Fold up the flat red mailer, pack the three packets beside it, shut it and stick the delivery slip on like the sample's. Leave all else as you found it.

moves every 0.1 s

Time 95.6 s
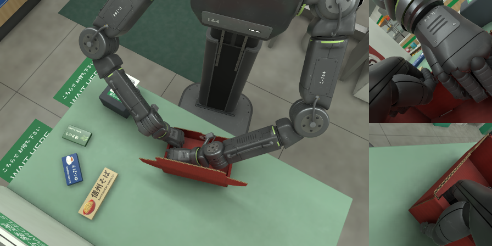C569 R490764335484599500599516493004t513533603i514550604m503549604r490547600l477548592e434683386 L489756316467594504594534494000t529436575i517462552m505466554r492468549l481468546e588689329

Lt496522526i499501498
Lt496524527i498501497
Rt500527487i497485494 Lt495527528
Lt494530528
R500505502 L499518501t494532528i498502497
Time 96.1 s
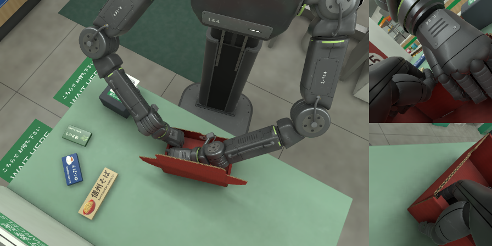C569 R489764335485599499599515492004t514532603i519550605m503549604r490546600l477548592e434683386 L489755316466594504594534494000t530434579i516461551m505466554r492468549l481468546e589689329

L499520501t494534527i498501496
L500522501t493536526i498500496
Rt501526486i498483492 Lt493535525
hold
Lt494534524i498501497
Ri496484493
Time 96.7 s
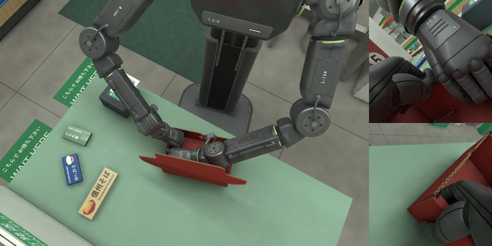C569 R489764334485599499599515492004t515532603i522550605m503548604r490546600l477548592e434683386 L490755315465594504593535494000t530433581i516460550m505466554r492468549l481468546e589690329

R501505502502500502500 Lt494533523
hold
Lt494531523i498501496
hold
Lt494530524
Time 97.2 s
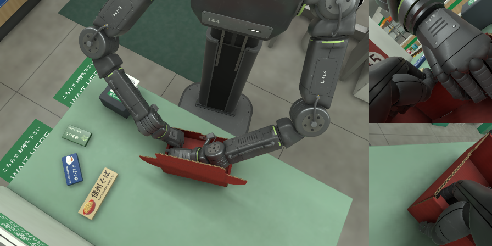C569 R489764335485599499598515492004t514532603i521550605m503549604r490546600l477548592e434683386 L489756316465594504593535494000t530434579i515460549m505466554r492468549l481468546e589690329

Lt494529524
R501505501502499503500 L500520501t493529524i498501496
R502505501502499506500 L501520501t493528523
R502506501503499508500 L503520501
R503506501503500509500i496483493m500497499 L503520500i499501498
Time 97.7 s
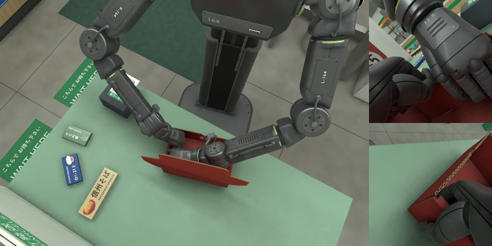C569 R490764334480598500598520492004t514533603i521550605m503549604r490546600l477548592e434684385 L490756316465594504594535494000t529434577i514461548m505466554r492468549l481468546e589690329

R503506501503500509500 L503520500t493527523i499501497
R502506501503500508500 Lt493526523i499500498
Rt503529484m501494497 Li499501497
L500519500i499500498
Lt494525524i499501497
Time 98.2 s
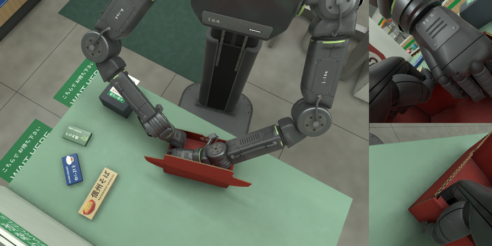C569 R490764335474596502596526492004t514533603i518551605m504550604r490547600l477548592e436684383 L491756315465594504594535493000t528435576i514461547m505466554r492468549l481468546e590690330

Li499500498
hold
hold
R501504501 L496510501e491493493
R501503501 L494501501i500499498e492486486
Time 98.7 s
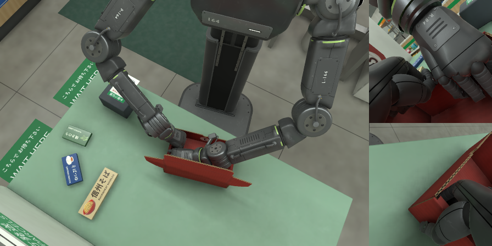C569 R490764335474596502596526492005t514533603i518551605m504550604r490547600l477548592e436684383 L491756315466594504594534493000t528436578i514461547m505466553r492468549l481468546e590690329

R501502501 L491491502m499500500e491477478
R501501501t502522489i499486494m500494497r500499500 L491483502t495524521e493471474
Rt501508497i500495498m500498499e501498495 L503479499t496522517e503469475
Rt500499500i500501500m500501500r500501500l500501500 L519477495t496519513e518470478
Rt500498500m500501500l500502500 L536471495t497512506e534468481
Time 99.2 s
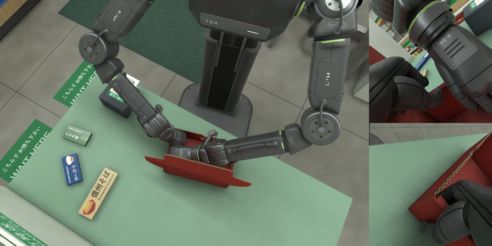C569 R490764335473596503596527493008t514532603i518553605m504551604r490548601l477549592e435683382 L492748315469595502595531493000t523460601i514461546m503466553r492468549l481468546e591680320

Rt499498500i500501500m500502500r500502500l500503500 L542466499t503499498e542469486
Rt499498500i500502500m500502500r500503500l500503500 L533472502t507490492e532477491
R501501501t499493500i500505500m500506500r500507500l500507500 Lt507489491
Rt499484501i500512500m500511501r500510501l500511500 Lt504491493
Rt499476501i499518500m500515501r500514501l500517500 Lt501495495
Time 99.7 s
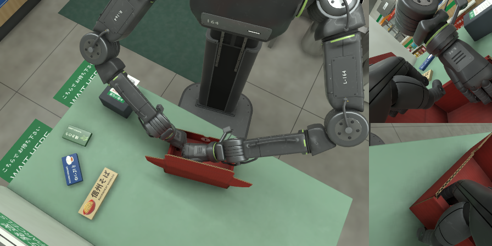C569 R490764335472596503596528493026t513520604i518559605m504560605r490557601l477559592e435683382 L502740315469595502595531493000t530449592i514461546m503466553r492468549l481468546e603671316

Ri499520500m500513501r500512501
Rt500491500i499520499m500510500r500512501l501508500 Lt499498497
Rt500499500i499518498m500508500l500504500 Lt499498496
Ri500517498m500507500r500504500l500503500 Lt499498497
hold
